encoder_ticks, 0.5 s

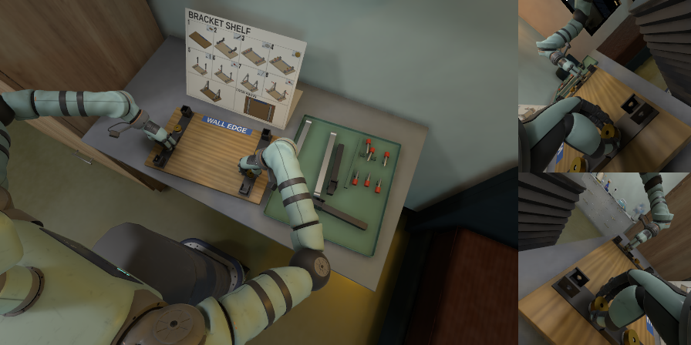R joints 53 44 -44 87 118 -88 -31, 487 -123 42, -3 -1 -100, -12 99 0, 18, tips 12 23 104, 20 53 105, 5 55 105. L joints 66 70 -77 104 125 -49 -40, 449 191 41, -2 -1 -100, -12 99 -1, 18, tips 13 -23 104, 20 -54 106, 5 -55 105. Torso joints 234. Base. Camera 235 -331 833, 31 22 -92, 46 -89 -5
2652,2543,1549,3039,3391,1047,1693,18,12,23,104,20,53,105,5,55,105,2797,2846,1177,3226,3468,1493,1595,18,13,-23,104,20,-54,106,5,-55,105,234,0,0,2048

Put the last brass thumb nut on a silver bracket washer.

2604,2575,1560,3129,3241,1175,1849,4,15,43,97,18,42,102,5,46,102,2795,2800,1203,3161,3556,1354,1451,4,15,-41,98,19,-43,102,5,-46,101,234,0,0,2048
